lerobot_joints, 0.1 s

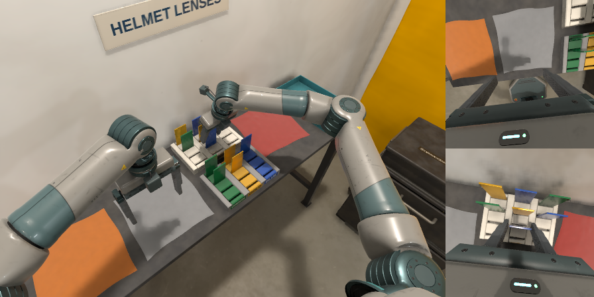R joints 98 42 -92 87 -99 79 -134, 761 -282 85, 35 0 -94, 0 -100 0, 61. L joints 109 20 -87 94 -72 98 -104, 577 41 188, 0 0 -100, 0 -100 0, 128. Torso joints 562. Base. Camera 195 137 829, 50 -42 -76, -64 -77 1
{"right_j1.pos": 98.2, "right_j2.pos": 41.6, "right_j3.pos": -91.9, "right_j4.pos": 87.1, "right_j5.pos": -98.6, "right_j6.pos": 79.4, "right_j7.pos": -133.8, "right_grip.pos": 48, "left_j1.pos": 109.0, "left_j2.pos": 20.1, "left_j3.pos": -87.2, "left_j4.pos": 94.2, "left_j5.pos": -71.6, "left_j6.pos": 97.8, "left_j7.pos": -104.2, "left_grip.pos": 100, "t1.pos": 562.0, "forward.pos": 0.0, "left.pos": 0.0, "turn_left.pos": 0.0}

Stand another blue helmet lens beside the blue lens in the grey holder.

{"right_j1.pos": 98.3, "right_j2.pos": 41.7, "right_j3.pos": -91.8, "right_j4.pos": 87.1, "right_j5.pos": -98.5, "right_j6.pos": 79.4, "right_j7.pos": -133.9, "right_grip.pos": 45, "left_j1.pos": 109.0, "left_j2.pos": 20.1, "left_j3.pos": -87.2, "left_j4.pos": 94.2, "left_j5.pos": -71.6, "left_j6.pos": 97.8, "left_j7.pos": -104.2, "left_grip.pos": 100, "t1.pos": 562.0, "forward.pos": -0.1, "left.pos": 0.0, "turn_left.pos": 0.0}
